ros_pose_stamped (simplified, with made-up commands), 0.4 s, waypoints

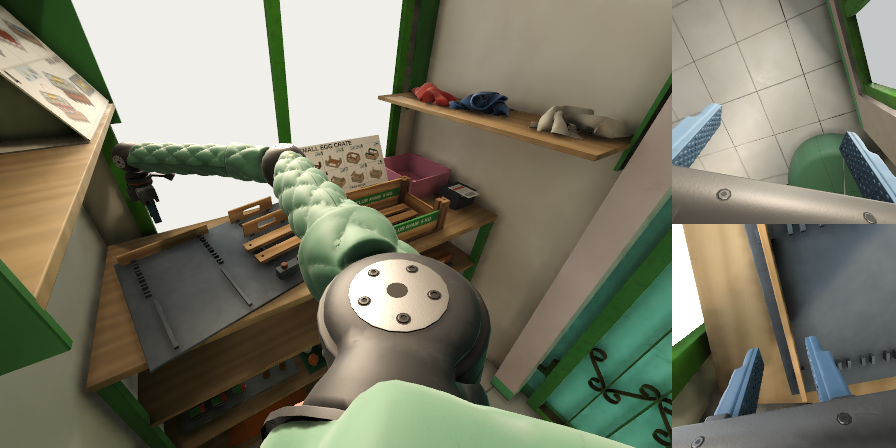R 912 -648 144, 0 0 -100, -86 50 0, 40. L 457 466 51, 6 16 -98, 25 -96 -15, 110. Base. Head -72 34. Camera 88 -84 658, 26 -79 -56, -95 -31 1
right_pose: {position: {x: 0.9117, y: -0.6481, z: 0.1438}, orientation: {x: -0.498, y: 0.867, z: -0.001, w: 0.001}}
right_gripper: {position: 0.0401}
left_pose: {position: {x: 0.4572, y: 0.4659, z: 0.0507}, orientation: {x: -0.989, y: -0.121, z: -0.040, w: 0.078}}
left_gripper: {position: 0.1100}
base: {forward: 0.0000, left: 0.0000, turn_left: 0.000}
head: {pan: -1.252, tilt: 0.596}

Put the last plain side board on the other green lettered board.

right_pose: {position: {x: 0.9123, y: -0.6464, z: 0.0306}, orientation: {x: -0.498, y: 0.867, z: -0.001, w: 0.000}}
right_gripper: {position: 0.0231}
left_pose: {position: {x: 0.4574, y: 0.4661, z: 0.0506}, orientation: {x: -0.989, y: -0.121, z: -0.040, w: 0.079}}
base: {forward: 0.0000, left: -0.0001, turn_left: 0.000}
